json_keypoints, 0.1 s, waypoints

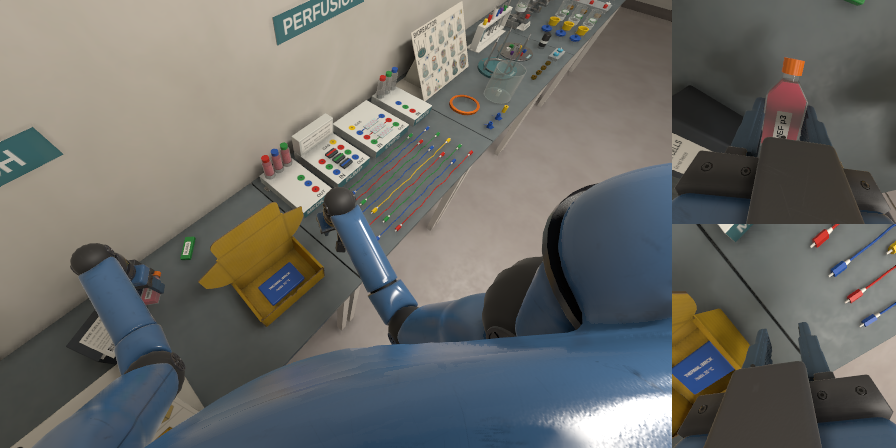R 515 -161 902, 25 0 -97, 0 -100 0, 34. L 521 396 861, 2 -1 -100, -18 -98 1, 44. Base. Camera 94 -23 1668, 49 -17 -86, -33 -94 0
{"right": {"points": [484.2, -160.7, 1018.1, 514.8, -133.4, 902.1, 514.7, -187.7, 902.0]}, "left": {"points": [518.8, 397.9, 981.3, 515.5, 364.9, 861.7, 526.8, 427.6, 861.0]}, "base": [0.0, 0.0, 0.000]}

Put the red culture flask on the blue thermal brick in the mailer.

{"right": {"points": [483.2, -159.7, 1018.0, 514.5, -132.9, 902.1, 514.5, -187.1, 902.2]}, "left": {"points": [493.5, 377.5, 987.2, 492.7, 343.3, 868.2, 497.9, 403.8, 866.3]}, "base": [0.5, 0.6, 0.000]}
